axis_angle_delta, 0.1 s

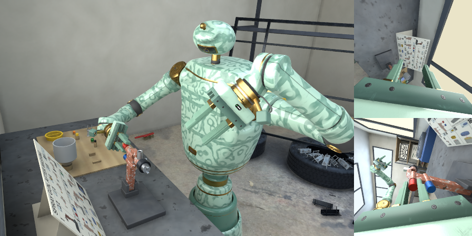R 462 -2 216, 1 100 0, 40 -1 -92, 22. L 438 400 436, 62 -35 -70, 69 -18 70, 52. Base. Camera 805 868 708, -51 -78 -37, -85 53 4

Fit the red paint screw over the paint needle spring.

right position: 0.2 0.5 0.2; rotation: 0.02 1.00 -0.02 27.4; gripper: 0.0
left position: 0.1 0.2 -0.1; rotation: -0.54 0.84 -0.02 0.1
base: 0.0 0.0 0.0
